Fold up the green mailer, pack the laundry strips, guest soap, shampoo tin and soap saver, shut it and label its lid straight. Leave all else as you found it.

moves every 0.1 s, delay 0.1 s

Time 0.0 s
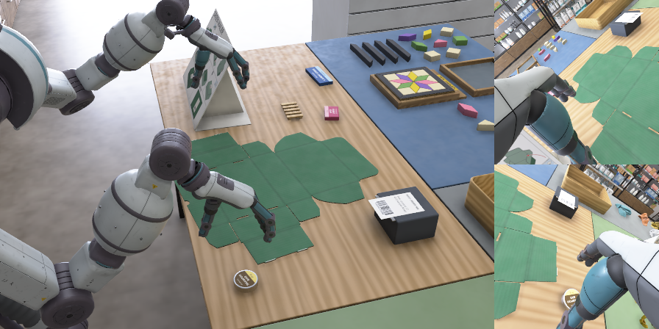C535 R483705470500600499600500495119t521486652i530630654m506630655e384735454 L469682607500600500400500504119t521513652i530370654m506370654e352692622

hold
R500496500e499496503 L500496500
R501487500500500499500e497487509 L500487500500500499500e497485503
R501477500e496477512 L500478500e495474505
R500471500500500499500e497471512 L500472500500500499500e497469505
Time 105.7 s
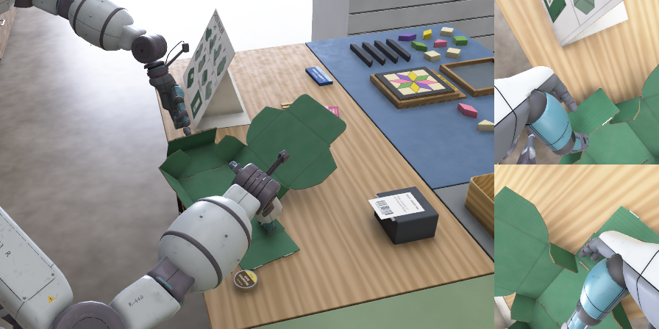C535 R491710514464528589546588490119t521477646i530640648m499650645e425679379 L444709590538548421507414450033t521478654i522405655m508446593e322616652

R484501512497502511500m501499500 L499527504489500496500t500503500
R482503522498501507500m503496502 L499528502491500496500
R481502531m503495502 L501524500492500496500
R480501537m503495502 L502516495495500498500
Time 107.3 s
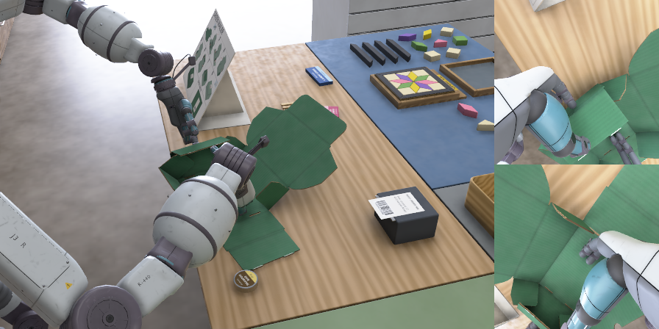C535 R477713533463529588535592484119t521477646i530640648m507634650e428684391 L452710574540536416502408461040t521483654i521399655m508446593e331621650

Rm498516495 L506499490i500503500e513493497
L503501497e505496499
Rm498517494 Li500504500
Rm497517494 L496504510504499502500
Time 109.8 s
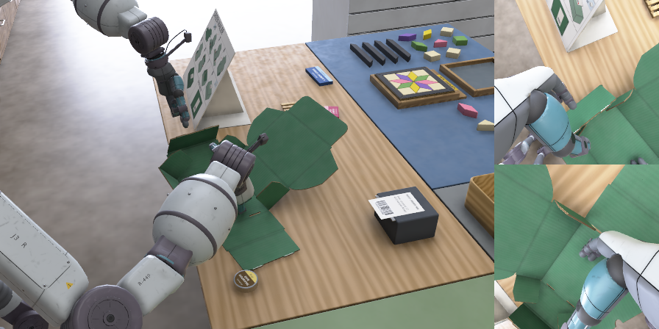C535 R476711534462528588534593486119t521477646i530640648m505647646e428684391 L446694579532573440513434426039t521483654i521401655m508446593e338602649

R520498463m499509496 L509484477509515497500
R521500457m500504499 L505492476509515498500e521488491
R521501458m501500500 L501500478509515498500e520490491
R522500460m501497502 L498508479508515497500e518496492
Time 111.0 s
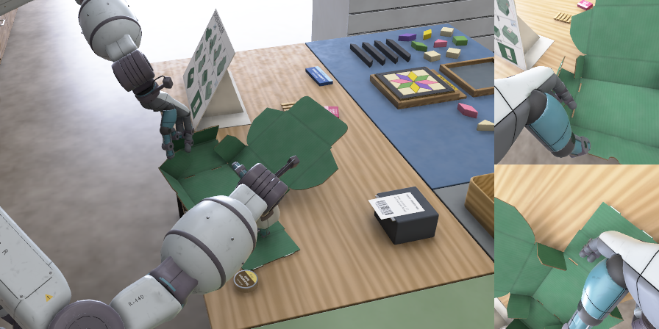C535 R491709508462527589534593486119t521477646i530640648m506641649e426676377 L442704550507592461451469418039t521483654i521401655m508446593e364600638

L490522477508515497500e524508484
L491522478508514497500
L492528482507512498500
L497538490504507499500e510536493
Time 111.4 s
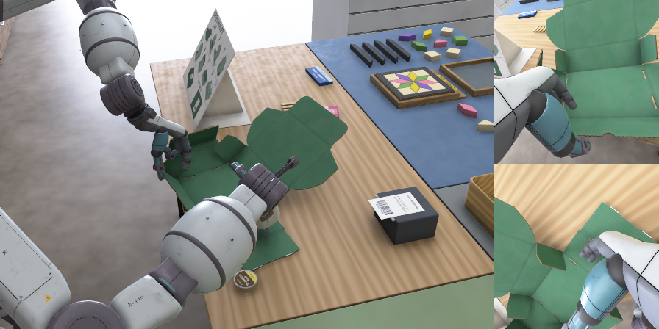C535 R491709508462527589534593486119t521476646i530640648m506641649e426676376 L438714541503596471433481428039t521483654i521401655m508446593e375603631

L501541499e500543499
L507526505
R502499502 L513506508
R510500505501500497500 L517499509498500501500
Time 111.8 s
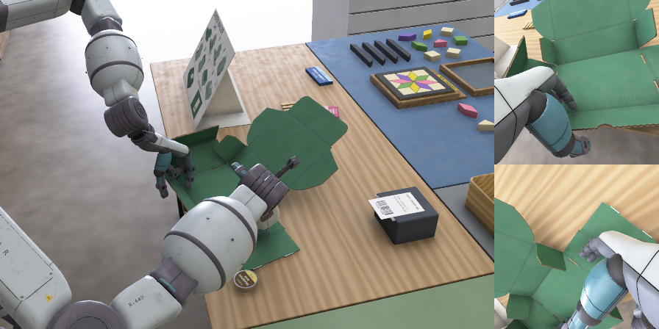C535 R491708508462527589534593486119t521476646i530640648m506641649e426676377 L441726542502596473430483431039t521483654i521401655m508446593e377616630

R517502508501500495500 L518501510496501503500
R520502511502501495500 L520501512495501504500e497492503
R522501512502501495500 L520500513495501504500e498491502
R521501511501501494500 L519501512496501504500e498494501
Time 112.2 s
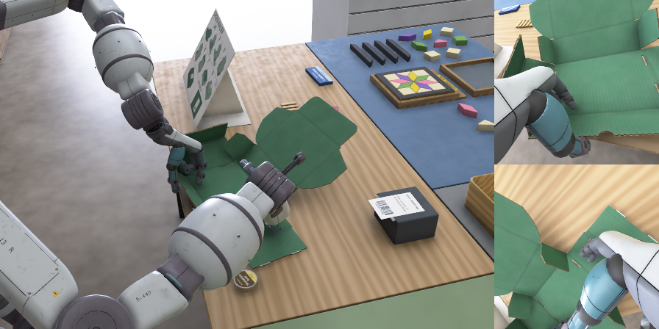C535 R498709512464527589539591488119t521476646i530640648m506641649e428678381 L448726545498595468430476433040t521483654i521401655m508446593e376614630

R520500511501501494500 L519500511496501504500e499495500
R520500510502501494500 L520500511496501504500e500495500
R517505509502501495500 L519501511495501504500e501497500
R510514505 L520500512495501503500e501497500
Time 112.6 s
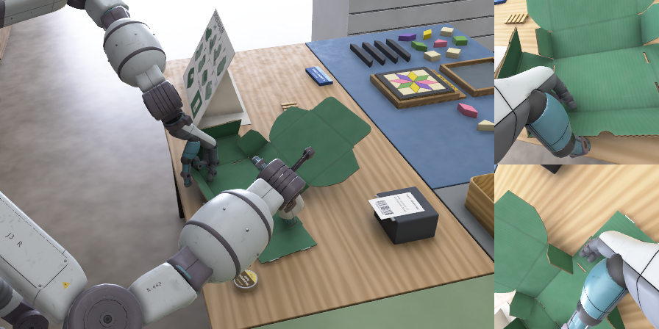C535 R507709517466528590547588490119t521476646i530640648m506641649e430679387 L456727550491592463431467436040t521483654i521401655m508446593e376611630

R503519501 L517500511496501503500
R499512500 L509500506
L503500501t501500499
R499506501m497507498
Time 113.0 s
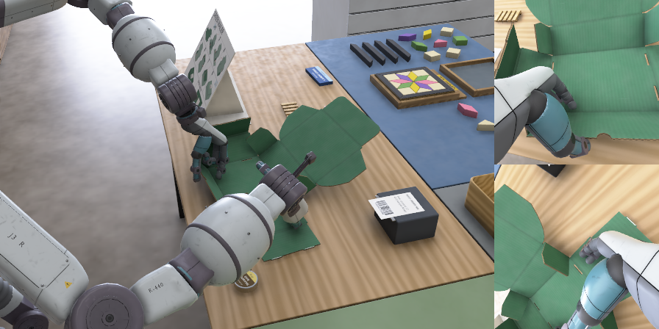C535 R509713517468529590549586490119t521476646i530640648m508635650e430680389 L461726553487590459431462438040t521483653i521401655m508446593e377610630

Rm497508498
Rm496510497
Rm496511497
Rm496512497 L500500501
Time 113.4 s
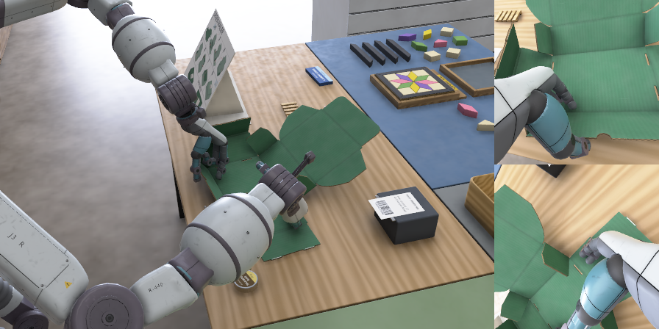C535 R509713517469529590550586489119t521476646i530640648m507635650e430680389 L461726553487590459431462438040t522484653i521401655m508446593e377611630

Rm495513496 L500501501
Rm495513496 Lt500500501
Rm495514495
Rm495514495
Rm495515495
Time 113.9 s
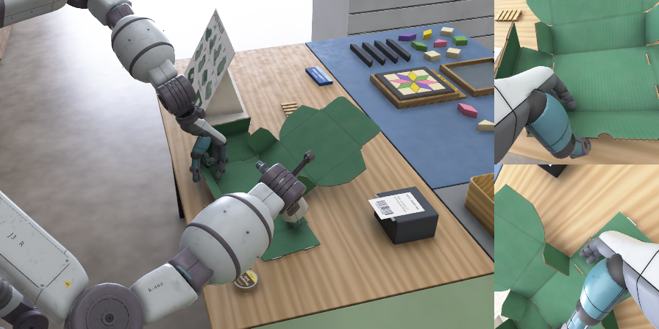C535 R509713517468529590550586490119t521476646i530640648m506637650e430680389 L460727553487590459431462438040t522484653i521401655m508446593e376611630

Rm495515495 L506498501501504499500
L511495501503509498500
Rm495515494 L514496502500509501500
Rm495515494 L513498502494506507500t500499500e506495495
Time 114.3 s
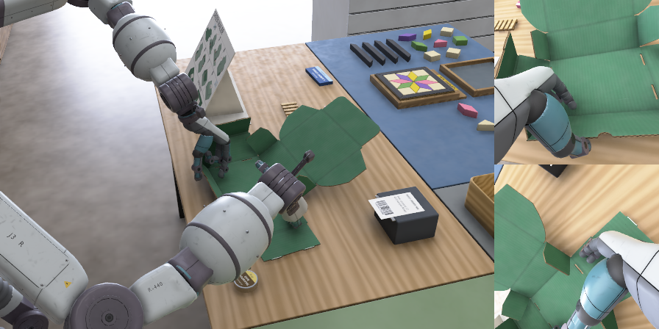C535 R509713518468529590550586490119t521476646i530640648m506638650e430680389 L463725554485591462426464443041t521484654i521401655m508446593e377610630

L513500503491504510500e506499495
Rm495515494 L514500503490503511500t500497500e507505495
Rm495515494 L513502503490503512500e507512495
L513503503490503511500e507516494
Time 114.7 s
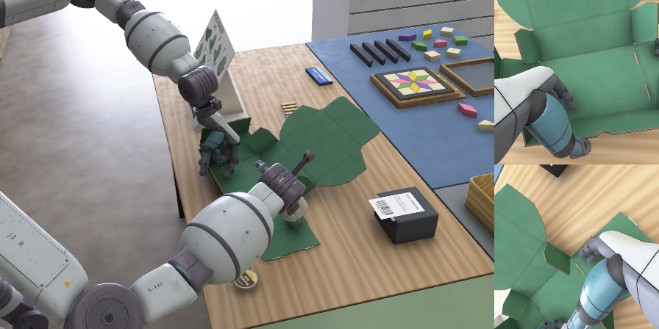C535 R508713518468529590550586490119t521476646i530640648m506639649e430681389 L467725555470582452429447453041t521485654i521401655m508446593e380610628

Rm495515493 L510508502493502508500t500496499
Rm495516493 L506516501
R505503500 L501517500499500501500t500495499i500498500
R514496503502499503500 L499514499t500494500i500493501
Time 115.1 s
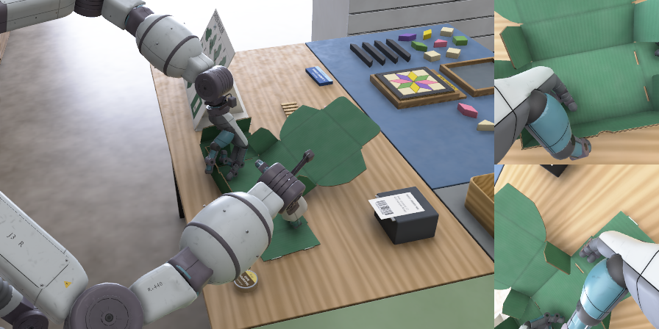C535 R509712518468529590550586490119t521476646i530640648m505641648e431680390 L470727556463576447433438459038t521486653i522409654m508446593e383616625

R528496505506498506500 Lt500494500i499489501
R540501508511497508500m499510496 Li499487501
R545505510513496509500m500505498 Lt500493500i499485501
R545507511514495509500m501504499 Li499483501
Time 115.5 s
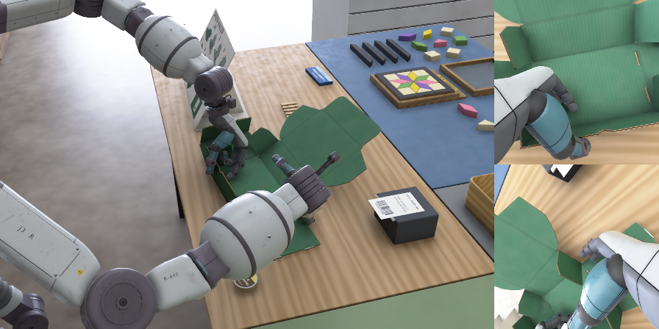C535 R520710520463517591543590501119t521476646i530640648m501648646e435681399 L470727556463576447432439459036t521485653i522410654m508446593e383616625

R533506509511496507500m501502500 Li499481501
R516506505m502503499 Li499479501
Rm503504499 Lt501494501i499477501
Rm503504499 Li499475501
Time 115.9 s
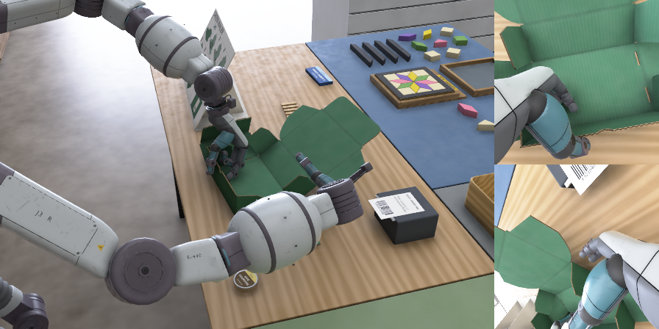C535 R530710523458503591535593513119t521476646i530640648m503643648e442679416 L470727556463577447432439459035t521483653i522410654m508446593e383616625

Rm503504499 Li499474500
Li499473499
Rm502502499 Lt501496500i499472499
Li499471499
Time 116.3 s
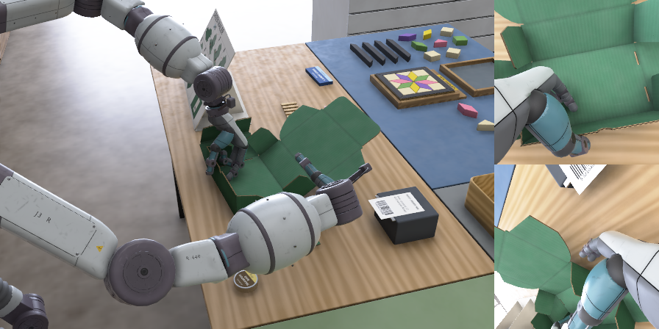C535 R530710523458503591535593513119t521476646i530640648m506643648e441679416 L470727555463576447432439459035t521482654i522408654m508446593e382616625

Rm501501499 Lt501497500i499469499
Li499468499
R501503507501500500500m500501500 L499513499i499467499
R497504520501500499500m499500500e500501507 Li499466498
R494505531501499498500 Lt501498500i499464498
R492506534501499498500m499500500 Li499463497
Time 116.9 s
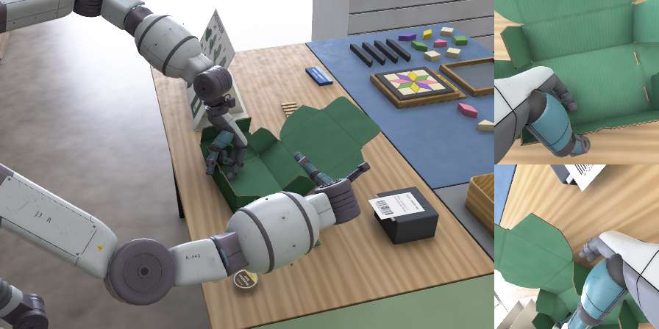C535 R528711528458503591537592514119t521476646i530640648m507642648e441680419 L470726555463576447432439459035t521481654i522407654m508446593e382615625

R492507528501498496500m499500500
R490506514502497491500 Lt501499500i499462496
R489506504502495487500m499501499 Li499461496
R488506499502495485500 Lt501500499i499460495
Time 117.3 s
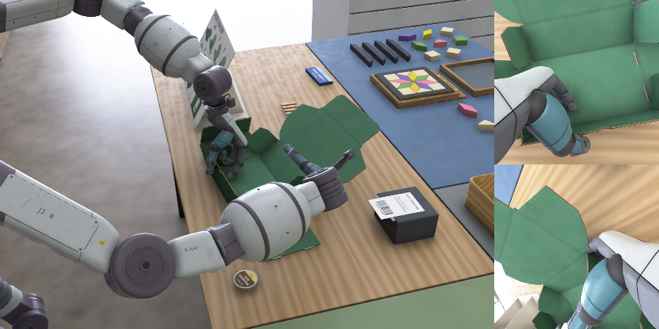C535 R523712537455506589546587517119t521476646i530640648m507640649e439683420 L470726555463576447432439459035t521482654i522407654m508446593e382615625

R488505500503495484500m498502500 Li499459495
R487505500503497484500 Li499458494
R486505499502499484500m499500500 Lt501500500i499457494
R485505499502500484500m500499500 Li499456494
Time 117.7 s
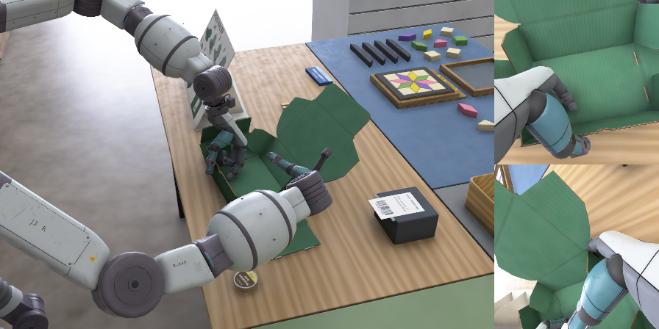C535 R518713537452514587563575523119t521476646i530640648m505642648e434687414 L470726555463577447432439459036t521483653i522407654m508446593e382615625

R485506499503500485500m501499500e482512479
R485507499502499485500
R486507500501499484500 Li500457494
R488507501501500484500 Lt501499501
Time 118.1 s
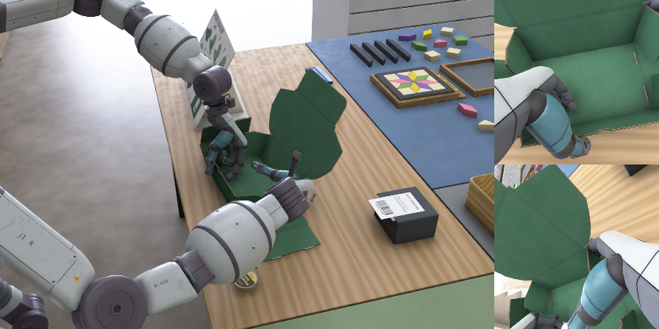C535 R510715535457524587581554525119t521476646i530641647m506641648e425693404 L470726555463576447432439459038t522484653i522406654m508446593e382615626

R488508501501500484500
R488508501501501484500i500498501
R489509500502502484500i500497501
R489510498503503485500
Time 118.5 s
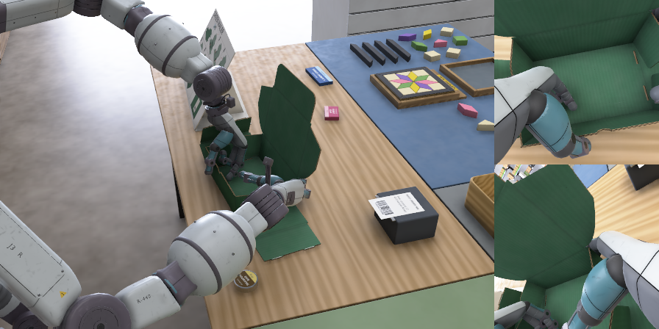C535 R505718535464532588591534525119t521476646i529641647m506641648e420696399 L470726555463576447432439459039t522484654i522405654m508446593e382615626

R491513498503503488500i501497501 Lt500497500
R496519499501502493500
R499521501500501498500i500495502
R500518501i499494503
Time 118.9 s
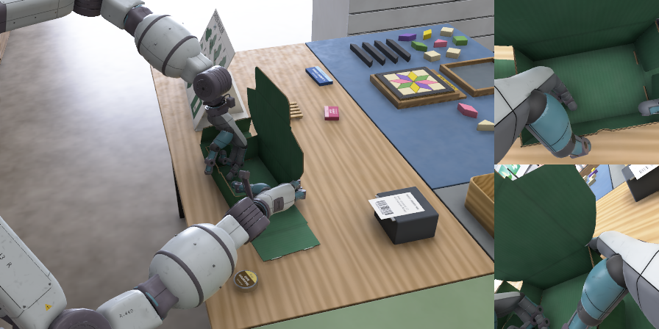C535 R502721533473535590596516522119t523476646i531643646m506641648e412701396 L469726555463576447432439459038t521484654i522405654m508446593e382615626

hold
Rt493501500i498495503 Lt500501499
Rt492501500 Li501457494
Rt491501500i497494503 L499507500
